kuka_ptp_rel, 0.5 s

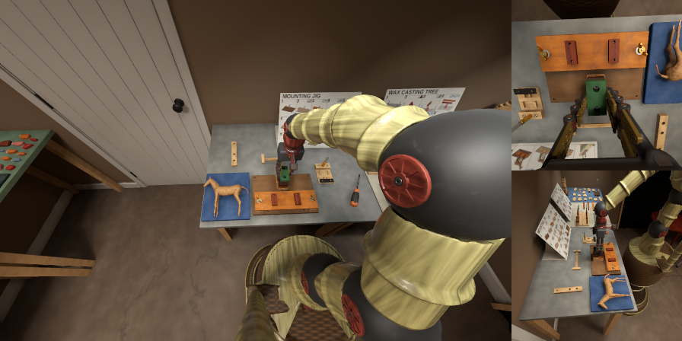R joints -8 -9 30 113 0 46 5, 442 59 136, 0 0 -100, -4 100 0, 39. Torso joints 176. Base. Head 0 58. Camera 43 192 802, 52 0 -85, 0 -100 0

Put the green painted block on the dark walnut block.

PTP_REL {A1 -0.04, A2 0.46, A3 0.60, A4 0.14, A5 0.01, A6 -1.21, A7 0.02}
GRIP(29.9)
